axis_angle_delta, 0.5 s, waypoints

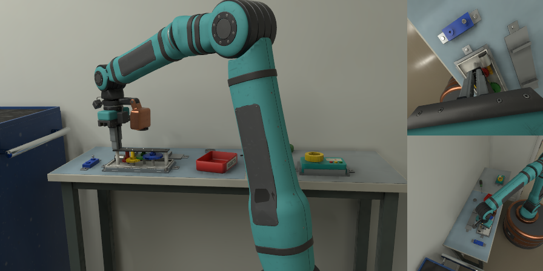R 483 517 76, 0 -1 -100, 95 -33 1, 7. Camera -713 104 379, 97 10 -22, 10 -99 -2

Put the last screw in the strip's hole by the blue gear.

position: 0.1 0.4 0.6; rotation: 0.14 0.31 -0.94 0.1; gripper: 2.1
